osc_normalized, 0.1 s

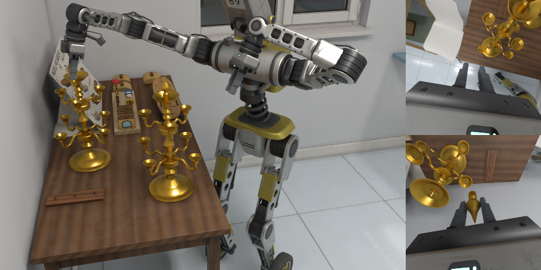R 550 -424 1209, 22 -12 -97, 50 86 1, 31. L 338 97 1207, 44 -19 -88, -63 -77 -15, 24. Base. Camera 1382 758 1743, -70 -52 -50, -59 81 -1

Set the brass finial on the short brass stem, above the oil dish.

[-0.074, -0.104, 0.040, 0.000, 0.000, 0.000, 1.00, 0.000, 0.000, 0.000, 0.000, 0.000, 0.000, 0.57, 0.000, 0.000, 0.000]
